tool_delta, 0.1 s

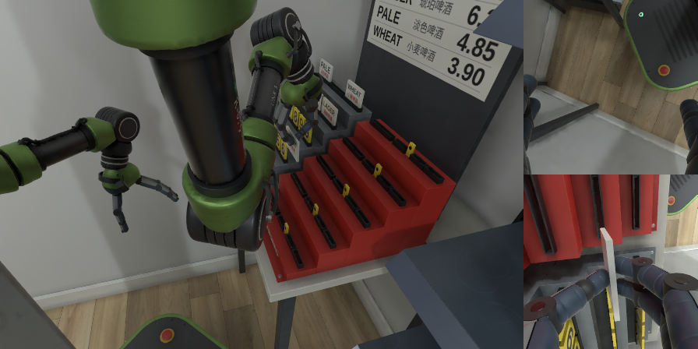R 78 377 615, -9 100 -2, -96 -9 -26, 0, tips 0 -8 143, 12 9 145, -12 9 145. L -291 577 566, 44 89 -13, -82 35 -46, 126, tips 0 75 145, 12 -74 147, -12 -74 147. Base. Camera 549, 1 62 78, 100 -1 0

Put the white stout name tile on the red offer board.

R537538543499500500500t500512495i500490496m500490496 L500500500500500500500 B500500500
